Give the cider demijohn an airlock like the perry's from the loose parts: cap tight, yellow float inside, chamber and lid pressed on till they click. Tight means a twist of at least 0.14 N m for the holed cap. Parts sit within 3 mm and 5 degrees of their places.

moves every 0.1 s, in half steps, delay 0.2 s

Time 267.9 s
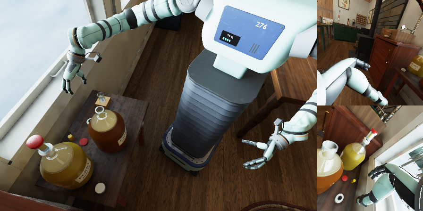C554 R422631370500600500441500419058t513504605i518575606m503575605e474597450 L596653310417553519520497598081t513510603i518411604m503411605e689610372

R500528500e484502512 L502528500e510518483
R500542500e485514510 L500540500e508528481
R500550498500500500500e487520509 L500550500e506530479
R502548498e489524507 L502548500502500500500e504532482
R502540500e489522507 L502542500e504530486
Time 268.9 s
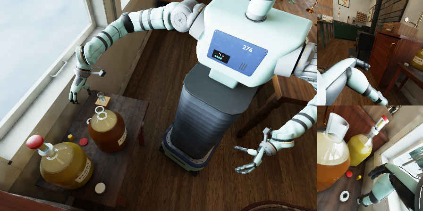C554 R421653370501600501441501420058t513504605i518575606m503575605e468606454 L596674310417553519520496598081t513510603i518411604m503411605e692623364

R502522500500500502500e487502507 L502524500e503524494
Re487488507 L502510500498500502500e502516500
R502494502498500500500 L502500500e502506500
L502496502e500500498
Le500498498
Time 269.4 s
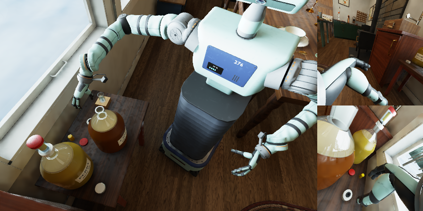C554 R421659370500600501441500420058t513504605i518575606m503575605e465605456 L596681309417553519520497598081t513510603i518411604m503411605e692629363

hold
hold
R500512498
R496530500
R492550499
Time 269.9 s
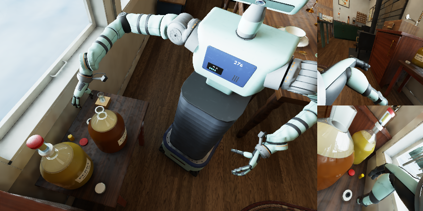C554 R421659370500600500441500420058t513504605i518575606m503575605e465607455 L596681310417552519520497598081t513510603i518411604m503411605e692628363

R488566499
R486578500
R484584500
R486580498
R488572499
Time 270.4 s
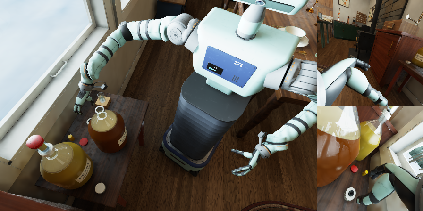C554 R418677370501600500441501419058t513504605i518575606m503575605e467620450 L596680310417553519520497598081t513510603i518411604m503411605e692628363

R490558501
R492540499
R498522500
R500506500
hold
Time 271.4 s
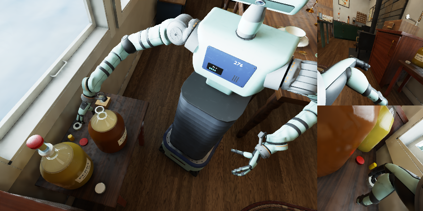C554 R414694369500600500441500420058t513504605i518575606m503575605e469628444 L596681310417552519520497598081t513510603i518411604m503411605e692628363

R484498498498504500500
R466498494496512500500
R445500490498518498500
R434500482498520498500
R441498473500522500500
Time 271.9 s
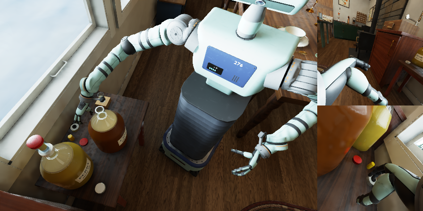C554 R409695368501600499436500423058t513504605i518575606m503575605e468629438 L596681310417552519520497598081t513510603i518411604m503411605e692628363

R454496464504522502500
R466494466504518504500
R479492475502512504500
R491494489502506504500
R498496498
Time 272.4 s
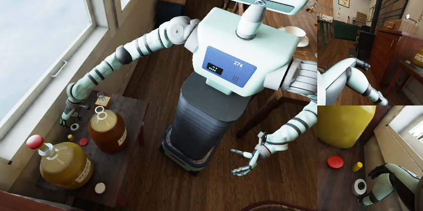C554 R395695360501600499423501436058t513504605i518575606m503575605e465629421 L596681309417553519520497598081t513510603i518411604m503411605e692628363

hold
hold
hold
R504516502
R506532505500502500500
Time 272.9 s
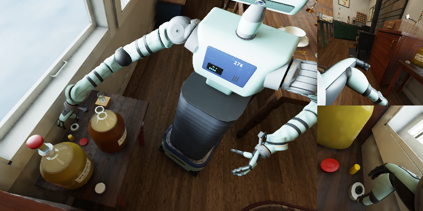C554 R394695359500600500422500437058t513504605i518575606m503575605e465629420 L596681310417552519520497598081t513510603i518411604m503411605e692628363

R504534504
R502530502
R502526500
R502522500
R502510502
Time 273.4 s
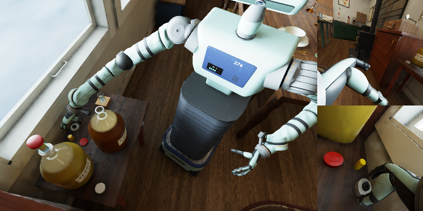C554 R395704360500600500422500438058t513504605i518575606m503575605e467632415 L596681310417553519520497598081t513510603i518411604m503411605e692628363

hold
hold
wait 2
Rt500505500i500496500m500494500
Rt500510500i500490500m500489500
Rt500511500i500489500m500488500
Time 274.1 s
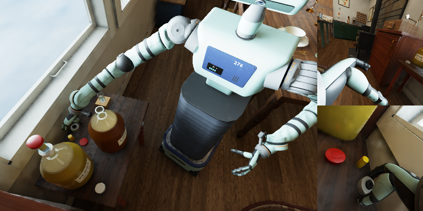C554 R395706360500600500422500438057t513505605i518574606m503575605e467633414 L596681310417552519520497598081t513510603i518411604m503411605e692628363

Rt500511500i500489500m500488500
Rt500508500i500495500m500495500
Rt500502499m500499499
Rt501511498i500493499m500498499
Rt501519496i499488497m500494498
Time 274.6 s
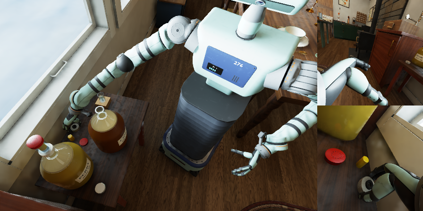C554 R395706360500600500422500438039t513512605i518564606m503564606e467633414 L596681310417552519520497598081t513510603i518411604m503411605e692628363

R500482500t502522495i499486496
R502458500t502523495i499484496m500491498
R509436505500492500500
R522420515500482500500
R535414524500474500500m501492498
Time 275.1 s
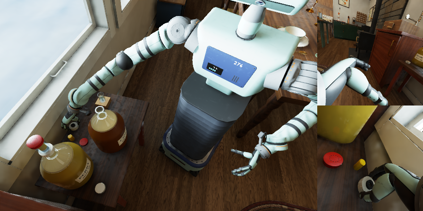C554 R395698360500600500423500436037t513514604i518563605m503563605e466631421 L596681309417552519520497598081t513510603i518411604m503411605e692628363

R547416530500466498500
R551420530500462498500
R549422526498462498500
R550422522498462498500
R548422518500462498500
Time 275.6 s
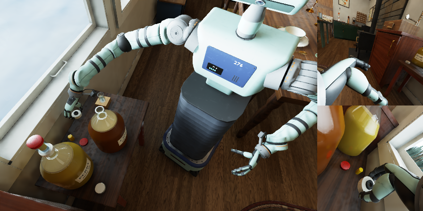C554 R407676367499600500446499416037t513513605i518563605m503563605e464620443 L596681310417552519520497598081t513510603i518411604m503411605e692628363

R547424511500462498500
R546424503500462498500
R545424495500462498500
R546424489500462496500
R546426485500462498500
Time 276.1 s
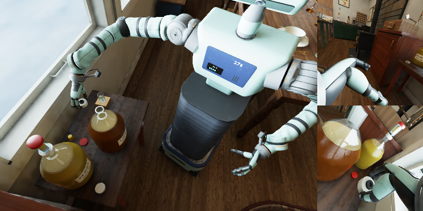C554 R419656369499600500479500402037t513513605i518563605m503563605e464607452 L596681310417552519520497598081t513510603i518411604m503411605e692628363

R544426481498462498500
R547428477500462498500
R549430473500462498500
R552434470498464498500t501523494
R554438466498464498500
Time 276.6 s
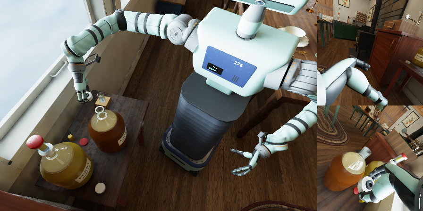C554 R432637364499600501515501401037t513513605i518563605m503563605e461598450 L596681310417552519520497598081t513510603i518411604m503411605e692628363

R556440464500462500500
R559442460500462500500
R559446460500464498500
R557450462500466498500
R546458467498472500500
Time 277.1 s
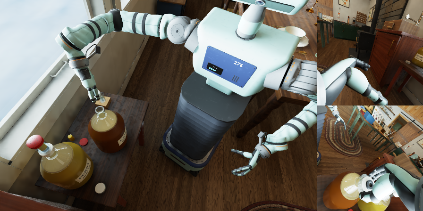C554 R448622353499600501548501412037t513514604i518563605m503563605e456595439 L596681310417553519520497598081t513510603i518411604m503411605e692628363

R535468476498480500500
R522480486500488498500
R511490495500494498500
hold
R502498502498500500500
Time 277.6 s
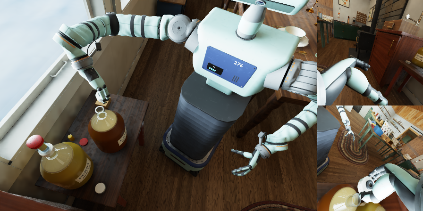C554 R456615347500600500562500422037t513514604i518563605m503563605e454594431 L596681310417552519520497598081t513510603i518411604m503411605e692628363

hold
hold
R502492502 L502494500
R502478502e502478500 L500480500e500490500
R504462502e506458503 L500466500e502478502
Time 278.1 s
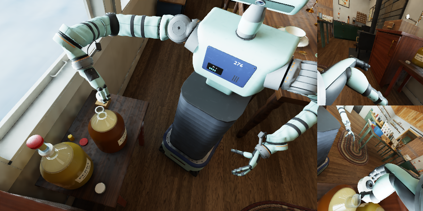C554 R456615348500600500562500422037t513514604i518563605m503563605e454594431 L596680309417552519520497598081t513510603i518411604m503411605e692628363

R504450504498500502500e508448503 L502454502e502470504
R504444504e506448499 L504446502e503468508
R502452502e506456497 L502454500e501470506
R500460500e506460497 L500460500e500472504
R500462498e506460497 L500460500e500470504
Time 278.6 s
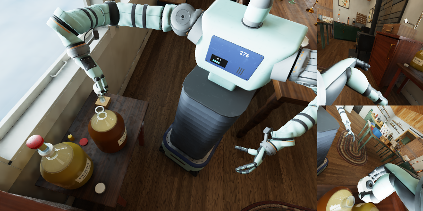C554 R456602348499600499562499422037t513514604i518563605m503563605e456581432 L596668309417552518520497598081t513510603i518411604m503411605e693620364

R502460500e506458497 L502460500e502468504
R502456502e506456497 L502456502e502466502
R502456500e506456497 L502458502e502466502
R502460500502500500500e507458495 L502460500e500466502
R500470500e506462497 L502468500e500466498
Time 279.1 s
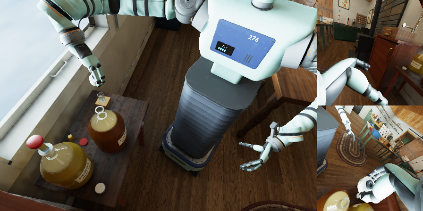C554 R456591348499600499562499422037t513514604i518563605m503563605e458569431 L596657309417552519520497598081t513510603i518411604m503411605e693611365

R500484500e504474498 L502482502e500476496
hold
R502498500
hold
hold
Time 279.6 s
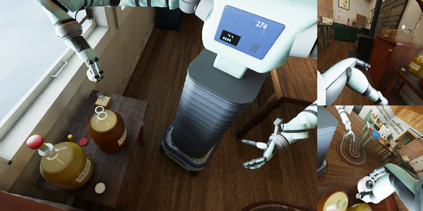C554 R456588348500600500562500422037t513514604i518563605m503563605e459563431 L596653310417553519520497598081t513510603i518411604m503411605e693606365

hold
R498514500
R494536499
R490554497
R486568496
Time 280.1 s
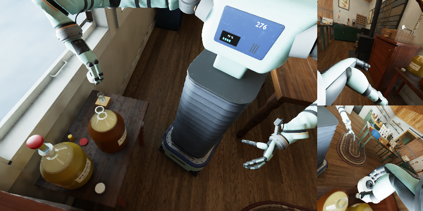C554 R455592347500600500562500422037t513514604i518563605m503563605e459566431 L596653310417552519520497598081t513510603i518411604m503411605e693606365

R484576496
R485578494
R486574496
R490564499
R492548497500502500500
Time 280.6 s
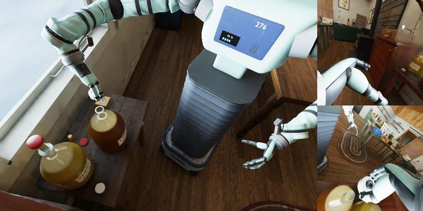C554 R450614346500600500563500422037t513514604i518563605m503563605e461577429 L596653310417553519520497598081t513510603i518411604m503411605e693606365

R494530497
R498514500t500522495
hold
hold
hold
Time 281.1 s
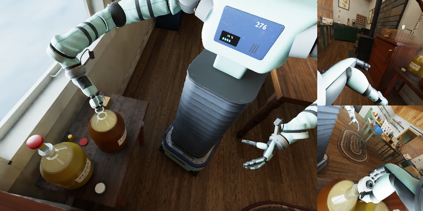C554 R449622345500600500562500421037t512514604i518563605m503563605e462582427 L596653310417552519520497598081t513510603i518411604m503411605e693606365

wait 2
R502496502
R502500502
R504504502t503522495m501491497
R504506502498500502500
R502508502
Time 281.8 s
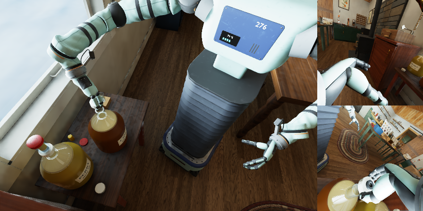C554 R449623345500600500562500421037t511514604i518563605m503563605e462582427 L596653310417552519520497598081t513510603i518411604m503411605e693606365

R502508502
R502506500
R502506500
R502508502500500502500
R502508502
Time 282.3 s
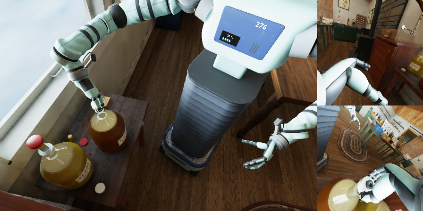C554 R449626345500600499562500421037t513513604i518563605m504563605e463584428 L596653310417552519520497598081t513510603i518411604m503411605e693606365

R504506502
R504506502
R502506500498498502500
R502508500
R502508502
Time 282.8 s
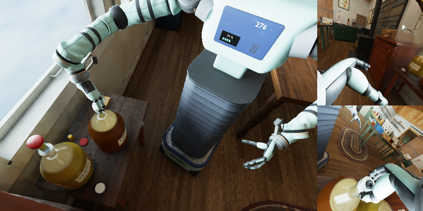C554 R449629345498600498562500422037t513513604i518563605m504563605e463585428 L596653310417552519520497598081t513510603i518411604m503411605e693606365

R500508502
R500506500
R502506500
R502508502
R502508502
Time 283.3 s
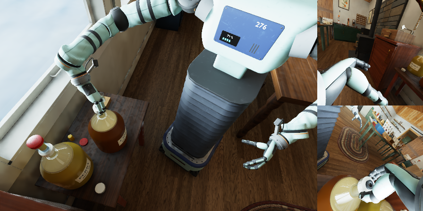C554 R449632345498600498562500422037t513513604i518563605m504563605e464587428 L596653310417552519520497598081t513510603i518411604m503411605e693606365

R502508500
R502508502
R502504502
R502496502
hold
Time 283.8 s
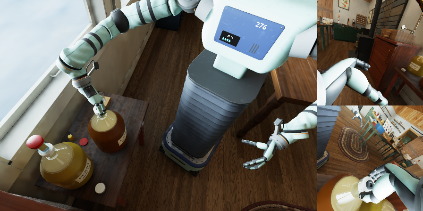C554 R449635345498600498562500422037t512513604i518562605m504563605e465588427 L596653310417552519520497598081t513510603i518411604m503411605e693606365

hold
hold
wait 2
R504496502500530500500
R504498502500562500500
R502498502500582500500
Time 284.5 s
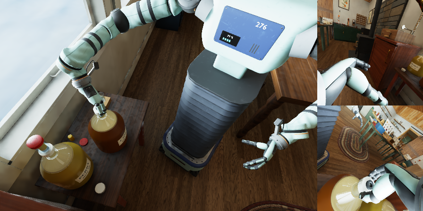C554 R449635345498600499560500420037t512513604i518562605m504563605e465588430 L596653309417552519520497598081t513510603i518411604m503411605e693606365

R502498500500594500500
R502498500498598500500e504494535
R502498502498598500500t504523495i499486497
R502498502498598500500
R502498500500600500500
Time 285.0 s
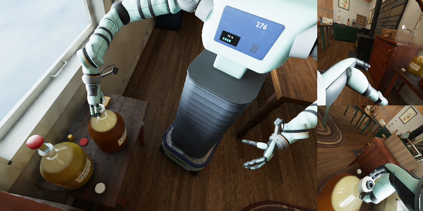C554 R449635345498600501480501402037t511514604i518563605m504563605e465586439 L596653310417552519520497598081t513510603i518411604m503411605e693606365

R502498500500600502500
R502498500500600502500
R502498500500602502500
R502498500500598502500
R502498500502586500500
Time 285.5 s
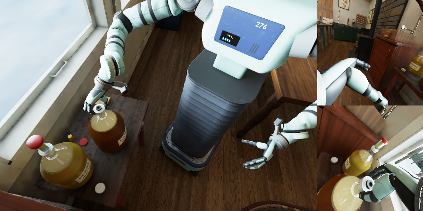C554 R448635345500600502409501459037t513514604i518563605m504563605e469596426 L596653310417553519520497598081t513510603i518411604m503411605e693606365

R502498502502570500500
R502498500502540502500
R504498500502514502500
hold
hold
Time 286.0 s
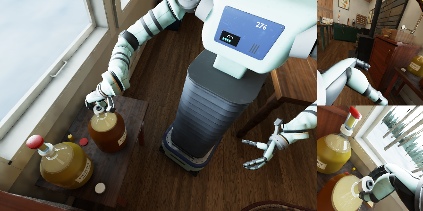C554 R448635345500600502402500519037t513514604i518563605m504563605e474603413 L596653309417552519520497598081t513510603i518411604m503411605e693606365

Rt501517497i499488498m500493499
Rt500506500i500496500m500498500
Rt500499500i500501500m500501500
Rt500499500i500501500
Rt500498500i500501500m500501500
Rt500497500i500502500m500502500
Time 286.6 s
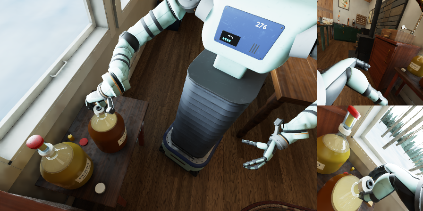C554 R448635345500600503402500520041t513513605i518566606m503565605e474603413 L596653310417552519520497598081t513510603i518411604m503411605e693606365

Rt500494500i500505500m500505500
Rt500494500i500507500m500508500
R500496502m500506500
Rt500498500i500502500m500503500
R500496502500496500500
R502496502500470500500
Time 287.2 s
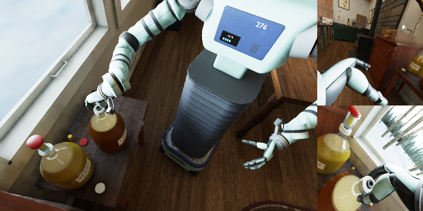C554 R448635345500600503402500520054t513506605i518573606m503573605e474603413 L596653309417552519520497598081t513510603i518411604m503411605e693606365

R502498502498442500500
R502498502498422498500
R502496502498408498500
R502496502498400500500
R502496502498400500500
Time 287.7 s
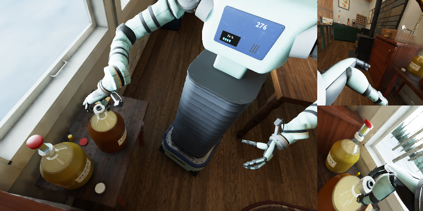C554 R449635345500600503404501473054t513506605i518572606m503573605e469596427 L596653310417552519520497598081t513510603i518411604m503411605e693606365

R504494502498400498500
R504494502496400498500
R500496502496400498500
R500496502498400498500
R498494502498402498500
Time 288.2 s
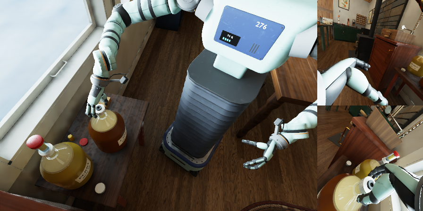C554 R449635345499600502467501406054t513506605i518572606m503573605e465585439 L596653310417552519520497598081t513510603i518411604m503411605e693606365

R500496502498402498500
R502496500498400498500
R502494500498400498500
R502494500500402498500
R502494500500400500500
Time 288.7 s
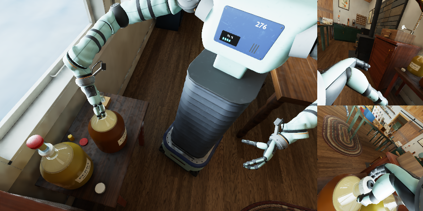C554 R449635345499600500558500418054t513506605i518572606m503573605e464586426 L596653310417553519520497598081t513510603i518411604m503411605e693606365

R502494500500400500500
R502496500502400500500
R502496500502400502500
R502494500502404502500
R500494500502414502500
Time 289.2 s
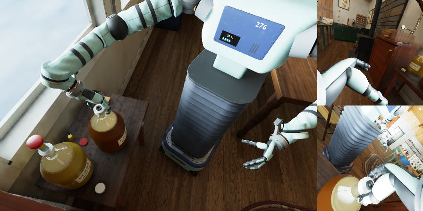C554 R449635345501600498600499499054t513506605i518572606m503573605e467582399 L596653310417553519520497598081t513510603i518411604m503411605e693606365

R500496500502428502500
R502496502502458502500
R502496502502486502500
hold
hold
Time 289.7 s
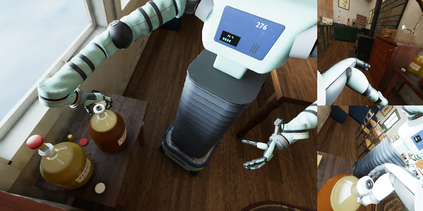C554 R449635345501600499582500557054t513506605i518572606m503573605e471579388 L596653309417552519520497598081t513510603i518411604m503411605e693606365

hold
hold
hold
R502496504
hold
hold
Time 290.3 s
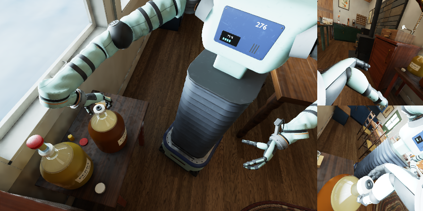C554 R449635345500600500582500557054t513506605i518572606m503573605e471579388 L596653309417552519520497598081t513510603i518411604m503411605e693606365

hold
Rt500506500i500496500m500494500
Rt500511500i500491500m500489500
Rt500512500i500489500m500488500
Rt500503500i500490500m500495500
R502498502t500498500m500497500
